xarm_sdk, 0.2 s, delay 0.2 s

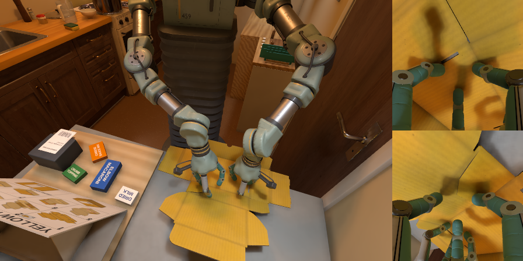R 591 123 47, 28 29 -92, -96 2 -28, 51, tips 0 -34 147, 27 17 146, -29 17 147. L 546 240 15, 1 -1 -100, 98 -19 1, 45, tips 0 33 144, 26 -15 144, -26 -14 144. Base. Camera 907 101 649, -69 -8 -72, -14 99 3
right.set_servo_cartesian([591.3, 122.9, 47.3, -162.8, 16.4, -86.5])
right.set_gripper_position(304)
right.move_thumb(0.0, -34.1, 146.9)
right.move_index(27.4, 17.2, 146.5)
right.move_middle(-29.1, 16.8, 147.0)
left.set_servo_cartesian([545.7, 239.6, 14.9, 179.3, 0.2, 78.9])
left.set_gripper_position(272)
left.move_thumb(0.0, 32.9, 144.5)
left.move_index(25.8, -14.9, 143.7)
left.move_middle(-26.1, -13.7, 143.7)
base.move(0.0, 0.0, 0.0)

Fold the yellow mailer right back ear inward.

right.set_servo_cartesian([592.6, 123.4, 45.8, -162.8, 16.5, -86.5])
right.set_gripper_position(307)
right.move_thumb(0.0, -34.8, 147.1)
right.move_index(29.4, 15.8, 146.3)
right.move_middle(-29.6, 17.0, 146.8)
left.set_servo_cartesian([540.9, 240.8, 3.7, 180.2, 0.2, 78.8])
left.set_gripper_position(350)
left.move_thumb(0.0, 37.5, 146.2)
left.move_index(32.2, -18.7, 146.2)
left.move_middle(-31.9, -18.2, 146.4)
